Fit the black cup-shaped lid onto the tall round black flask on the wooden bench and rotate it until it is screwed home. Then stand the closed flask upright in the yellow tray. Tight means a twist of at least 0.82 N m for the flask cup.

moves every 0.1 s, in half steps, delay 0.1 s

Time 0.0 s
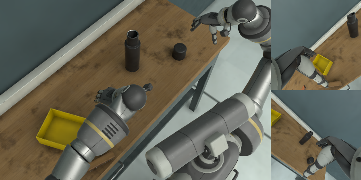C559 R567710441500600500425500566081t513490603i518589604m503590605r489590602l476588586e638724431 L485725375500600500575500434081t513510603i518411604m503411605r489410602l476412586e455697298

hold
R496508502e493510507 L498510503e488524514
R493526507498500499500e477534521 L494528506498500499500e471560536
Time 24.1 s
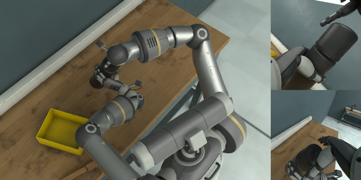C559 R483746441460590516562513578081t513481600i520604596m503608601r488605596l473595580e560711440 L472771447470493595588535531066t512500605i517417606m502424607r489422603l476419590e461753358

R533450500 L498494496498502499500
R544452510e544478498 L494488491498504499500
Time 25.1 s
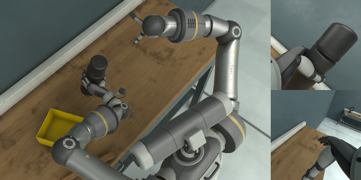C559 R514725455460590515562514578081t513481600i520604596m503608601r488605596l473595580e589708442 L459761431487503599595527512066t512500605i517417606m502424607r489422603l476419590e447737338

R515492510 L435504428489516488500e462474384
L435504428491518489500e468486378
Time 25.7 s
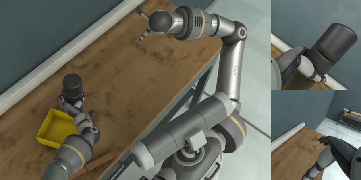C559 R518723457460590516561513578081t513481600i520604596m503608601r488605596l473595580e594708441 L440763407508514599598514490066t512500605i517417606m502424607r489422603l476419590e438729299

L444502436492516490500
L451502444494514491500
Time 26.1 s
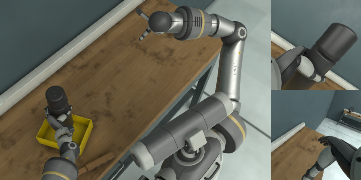C559 R518723457460590516562513578081t513481600i520604596m503608601r488605596l473595580e594708441 L429764394520518596597506478066t512499605i517417606m502424607r489422603l476419590e440733275

L489498488497504498500
hold
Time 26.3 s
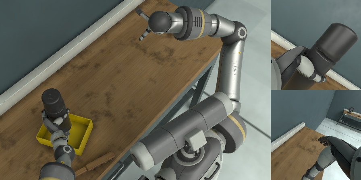C559 R518723457460590516562513578081t513481600i520604596m503608601r488605596l473595580e594708441 L427764391523519596597504476066t512499605i517417606m502424607r489422603l476419590e441734271

hold
hold
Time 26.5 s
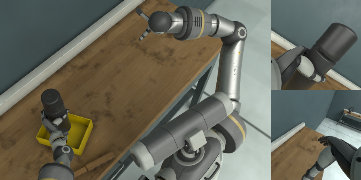C559 R518723457460590516562513578081t513481600i520604596m503608601r488605596l473595580e594708441 L427764391523519595597504475066t512499605i517417606m502424607r489422603l476419590e442734270

L500510500501500498500
L500520500
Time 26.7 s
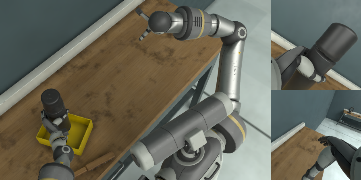C559 R518723457460590516562513578081t513481600i520604596m503608601r488605596l473595580e594708441 L427764391523519595597504476066t512499605i517417606m502424607r489422603l476419590e442734270

L498534499501500496500
L500546500
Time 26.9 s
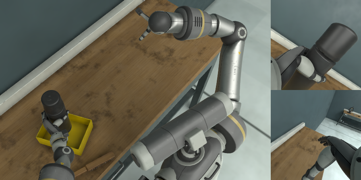C559 R518723457460590516562513578081t513481600i520604596m503608601r488605596l473595580e594708441 L427767391524518595597503476066t512499605i517417606m502424607r489422603l476419590e441735270

L501554498
L500552500
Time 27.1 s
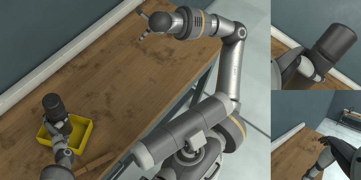C559 R518723457460590516562513578081t513481600i520604596m503608601r488605596l473595580e594708441 L427773391524518595597502475066t512499605i517417606m502424607r489422603l476419590e440738271

L500548500
L502542501
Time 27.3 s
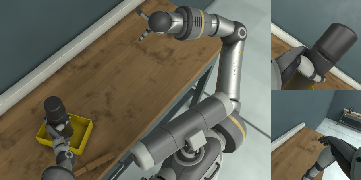C559 R518723457460590516562513578081t513481600i520604596m503608601r488605596l473595580e594708441 L427779391524518595597502475066t512499605i517417606m502424607r489422603l476419590e439742272

L501530498
L501520498
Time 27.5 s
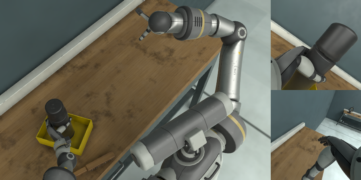C559 R518723457460590516562513578081t513481600i520604596m503608601r488605596l473595580e594708441 L427783391524518595597502475066t512499605i517417606m502424607r489422603l476419590e439745273

L500512500
L500508500
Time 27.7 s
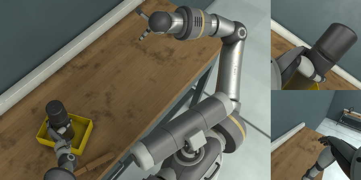C559 R518723457460590516562513578081t513481600i520604596m503608601r488605596l473595580e594708441 L427785391524518595597502475066t512499605i517417606m502424607r489422603l476419590e439746274

L500506500t498465498m501512498
hold
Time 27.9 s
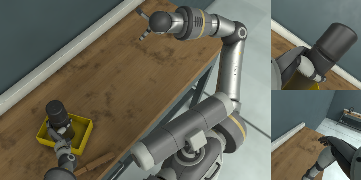C559 R518723457460590516562513578081t513481600i520604596m503608601r488605596l473595580e594708441 L427785391524518596597502476066t513499605i518417606m503424607r489422603l476419590e439746274

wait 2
Lt499488502i500499500m500493500r500493500l499495498
Lt504516496i501486495m500485498r499487498l498494497
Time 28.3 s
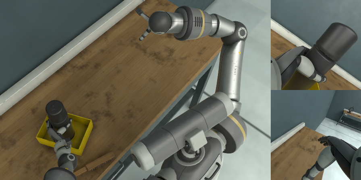C559 R518723457460590516562513578081t513481600i520604596m503608601r488605596l473595580e594708441 L427785391524518595597502476067t513499605i518417606m503424607r489422603l477419590e438746274

Lt506523493i502486495m500485499r498485497l497496498
Lt507525490i503486494m500485497r498486495l497496498
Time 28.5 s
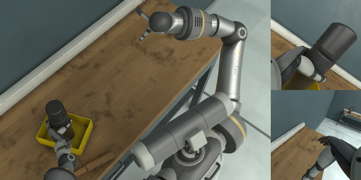C559 R518723457460590516562513578081t513481600i520604596m503608601r488605596l473595580e594708441 L427785391524518595597502475075t514502605i518411604m503417607r489416603l476416588e438746274

Lt501517492i502488493m500485496r499486494l498496497
L503500499t496505497m500485495r500487494
